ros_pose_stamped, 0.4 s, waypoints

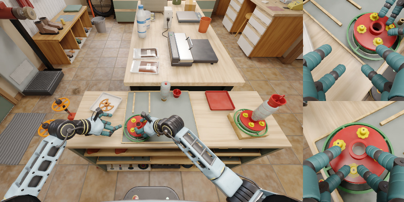R 425 51 74, 35 58 -73, 87 -50 1, 36, tips 19 -26 131, 19 26 131, -19 13 132, -19 -12 132. L 424 189 112, 47 -52 -71, -73 -68 2, 66, tips 19 42 131, 19 -41 131, -19 -21 131, -19 21 131. Base. Head 0 53. Camera 125 1 685, 61 0 -80, 0 -100 0
right_pose: {position: {x: 0.4247, y: 0.0505, z: 0.0740}, orientation: {x: -0.805, y: -0.468, z: -0.318, w: 0.177}}
right_gripper: {position: 0.0357}
right_thumb: {thumb_x: 0.0186, thumb_y: -0.0259, thumb_z: 0.1312}
right_index: {index_x: 0.0186, index_y: 0.0260, index_z: 0.1309}
right_middle: {middle_x: -0.0186, middle_y: 0.0125, middle_z: 0.1321}
right_ring: {ring_x: -0.0186, ring_y: -0.0123, ring_z: 0.1321}
left_pose: {position: {x: 0.4239, y: 0.1890, z: 0.1121}, orientation: {x: 0.850, y: -0.368, z: 0.343, w: 0.158}}
left_gripper: {position: 0.0663}
left_thumb: {thumb_x: 0.0186, thumb_y: 0.0415, thumb_z: 0.1313}
left_index: {index_x: 0.0186, index_y: -0.0410, index_z: 0.1312}
left_middle: {middle_x: -0.0186, middle_y: -0.0210, middle_z: 0.1310}
left_ring: {ring_x: -0.0186, ring_y: 0.0210, ring_z: 0.1312}
base: {forward: 0.0000, left: 0.0000, turn_left: 0.000}
head: {pan: -0.001, tilt: 0.920}

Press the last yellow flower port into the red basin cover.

right_pose: {position: {x: 0.4251, y: 0.0502, z: 0.0777}, orientation: {x: -0.806, y: -0.468, z: -0.317, w: 0.177}}
right_gripper: {position: 0.0358}
right_thumb: {thumb_x: 0.0186, thumb_y: -0.0257, thumb_z: 0.1314}
right_index: {index_x: 0.0186, index_y: 0.0263, index_z: 0.1310}
right_middle: {middle_x: -0.0186, middle_y: -0.0009, middle_z: 0.1272}
right_ring: {ring_x: -0.0186, ring_y: 0.0006, ring_z: 0.1274}
left_pose: {position: {x: 0.4245, y: 0.1890, z: 0.1123}, orientation: {x: 0.850, y: -0.368, z: 0.343, w: 0.157}}
left_gripper: {position: 0.0668}
left_thumb: {thumb_x: 0.0186, thumb_y: 0.0417, thumb_z: 0.1313}
left_index: {index_x: 0.0186, index_y: -0.0413, index_z: 0.1312}
left_middle: {middle_x: -0.0186, middle_y: -0.0209, middle_z: 0.1311}
left_ring: {ring_x: -0.0186, ring_y: 0.0209, ring_z: 0.1313}
base: {forward: -0.0001, left: -0.0001, turn_left: 0.000}
